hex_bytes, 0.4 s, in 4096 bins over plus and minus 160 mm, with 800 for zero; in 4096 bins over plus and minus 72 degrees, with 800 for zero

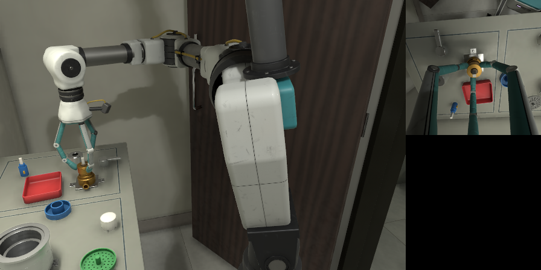R -341 488 804, 0 100 0, -32 0 -95, 34, tips 0 -21 199, 21 12 200, -22 12 200. Base. Camera 548, 0 44 90, 100 0 0

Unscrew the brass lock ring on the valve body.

7F08077F1805802306E5B80084D7E57A67CC7D186D7D97D3800800800
